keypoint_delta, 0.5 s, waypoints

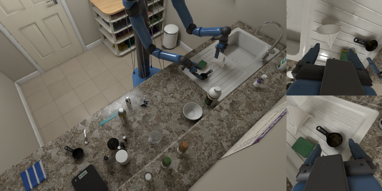R 463 1146 917, 76 64 -10, -13 0 -99, 92. L 648 1078 1074, 9 99 -12, -71 -2 -71, 92. Base. Camera 1215, -4 86 52, 100 4 0

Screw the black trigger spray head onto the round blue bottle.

R500500500500499500500499500 L437517531543447418569452387 B500500500
